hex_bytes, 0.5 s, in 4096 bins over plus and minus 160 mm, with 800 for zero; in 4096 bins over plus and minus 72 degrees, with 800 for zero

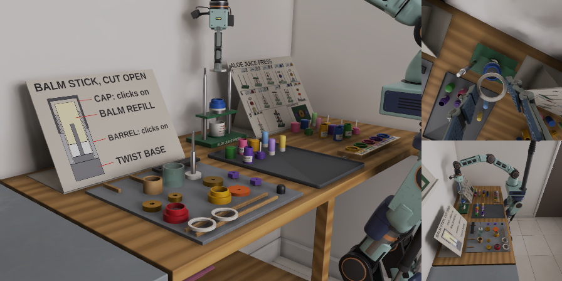R 27 172 1638, 0 100 -1, 3 1 100, 56. Base. Camera 441, 0 26 97, 100 -1 0

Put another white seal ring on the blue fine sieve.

80680EBE0800800800A96800800800
